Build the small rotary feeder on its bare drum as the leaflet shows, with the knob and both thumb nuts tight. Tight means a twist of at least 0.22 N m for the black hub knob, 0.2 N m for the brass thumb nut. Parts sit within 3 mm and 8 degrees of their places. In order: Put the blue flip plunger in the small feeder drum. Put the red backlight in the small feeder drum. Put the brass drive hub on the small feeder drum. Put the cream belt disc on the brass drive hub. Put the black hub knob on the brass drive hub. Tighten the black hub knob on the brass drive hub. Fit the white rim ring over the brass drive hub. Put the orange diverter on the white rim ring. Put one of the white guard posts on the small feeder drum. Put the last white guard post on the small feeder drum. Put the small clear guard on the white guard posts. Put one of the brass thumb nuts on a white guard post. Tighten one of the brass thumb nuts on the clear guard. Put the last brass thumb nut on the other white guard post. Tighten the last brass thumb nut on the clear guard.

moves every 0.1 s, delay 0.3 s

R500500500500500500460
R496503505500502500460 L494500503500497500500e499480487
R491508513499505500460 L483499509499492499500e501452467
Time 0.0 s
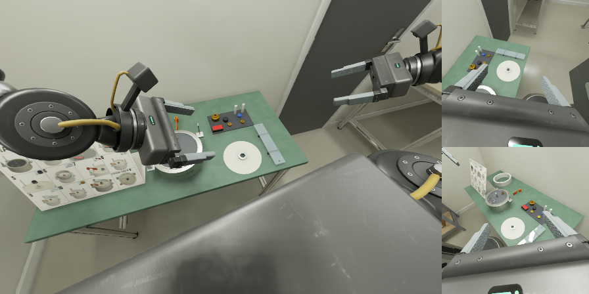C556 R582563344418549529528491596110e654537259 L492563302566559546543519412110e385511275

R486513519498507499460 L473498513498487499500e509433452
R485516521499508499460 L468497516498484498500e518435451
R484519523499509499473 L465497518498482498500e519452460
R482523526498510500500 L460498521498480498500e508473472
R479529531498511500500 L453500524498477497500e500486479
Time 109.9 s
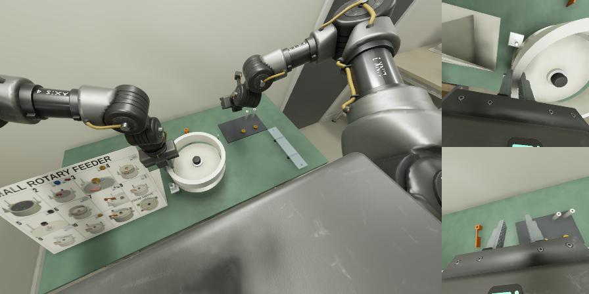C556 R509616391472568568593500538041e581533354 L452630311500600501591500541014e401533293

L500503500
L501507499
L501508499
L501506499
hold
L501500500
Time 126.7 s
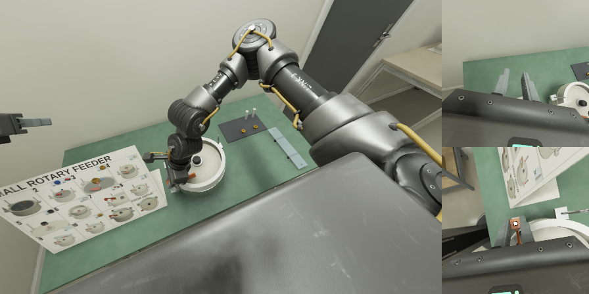C556 R454632296458588480459500591019e523543350 L373578323498568573600500503027e350529215

hold
hold
hold
hold
hold
R500493500
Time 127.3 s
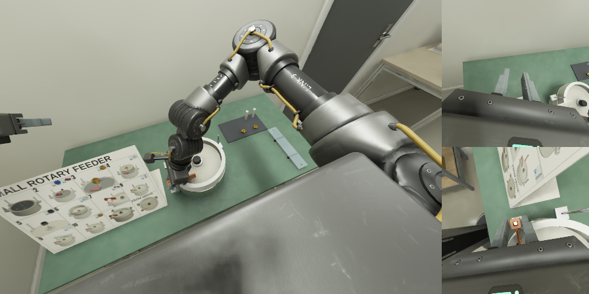C556 R455632296457588480459500591031e524543350 L373578323498568573600500503027e350529216

R500482500
R506475509501504501500
R516476523501510502500
R524482536502516503500
R527487543502518504500e543489510
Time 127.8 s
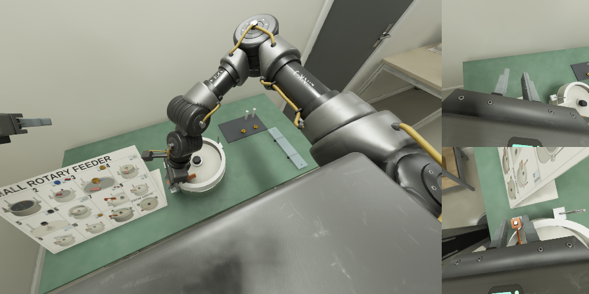C556 R455628297457588481459500591031e524541350 L373578323498568573600500503027e350529215

R527491547502518504496e547491509
R526494549502519504500
R524497551502519504500
R523498552503518504500
R523499553503518504500
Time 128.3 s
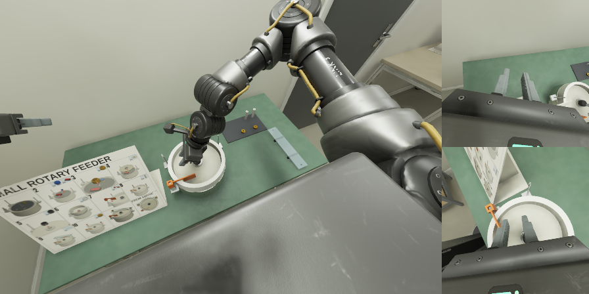C556 R467620317448586498488495599027e543533354 L373578323498568573600500503027e349529215

R523499554502519504500e538503499
R524500553502519504500
R525499551503519504500
R527499548503519503500
R529499546502519504500
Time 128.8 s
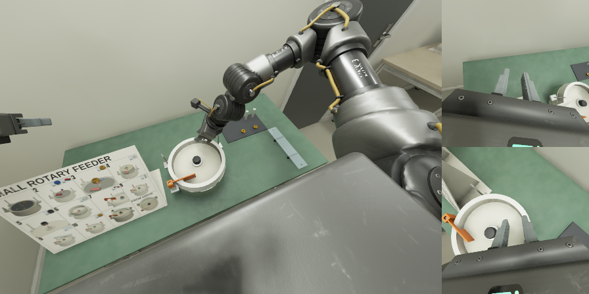C556 R479619345445581519522492597027e567535356 L373578323498568573600500503027e349529215

R532500544502519504500e529506494
R533500542503519504500e526502493
R534499539503518504500e525504493
R536499537503519504500e525505492
R537499534502519504500
